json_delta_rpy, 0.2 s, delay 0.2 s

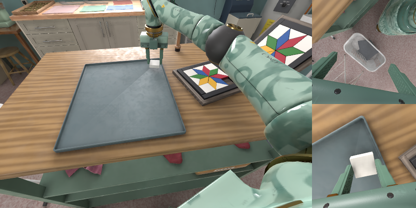R 660 -296 986, 0 -1 -100, -54 -84 1, 46. L 300 317 1082, 1 0 -100, -97 -26 -1, 110. Base. Head -28 48. Camera 161 -37 1310, 59 -32 -74, -47 -88 0

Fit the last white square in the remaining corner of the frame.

{"right": {"position": {"x": -31.9, "y": -29.9, "z": 5.0}, "rotation": {"roll": 0.0, "pitch": 0.1, "yaw": 3.7}, "grip": 0.38}}
